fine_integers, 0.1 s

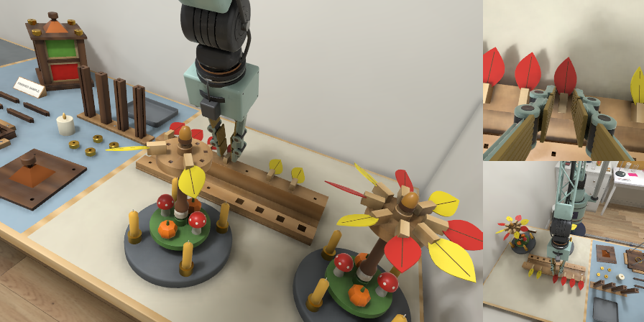R 897 8 87, 37 0 -93, -1 -100 0, 26. Camera 303 -232 512, 77 26 -58, 42 -90 15
89746,807,8738,30807,-86,5984,2596

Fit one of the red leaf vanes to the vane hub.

89678,809,8640,30840,-51,5995,0
